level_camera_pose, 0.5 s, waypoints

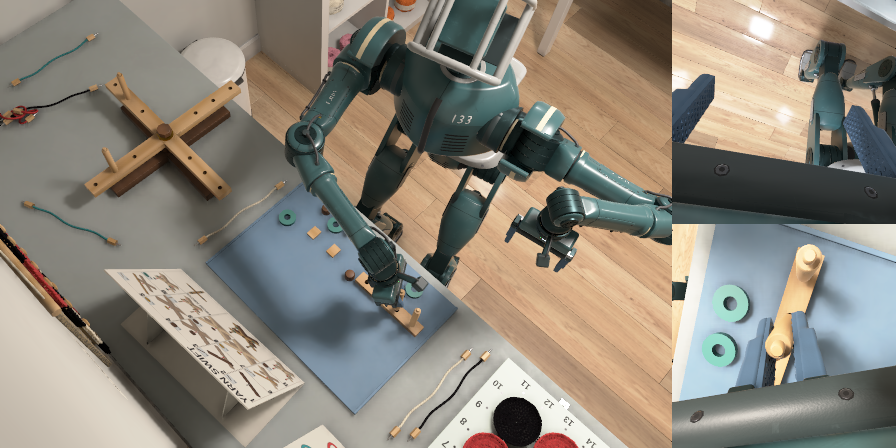R 190 1471 547, 33 94 -9, -25 -1 -97, 15. L 472 1340 610, 0 100 1, -82 0 57, 110. Base. Camera 2370, 3 89 45, 100 -3 0
R547868387533594491475499403015 L618835403500600501418500557110 B500500500

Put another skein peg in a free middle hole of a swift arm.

R530858407532594491474499403008 L618835403500600500418500557110
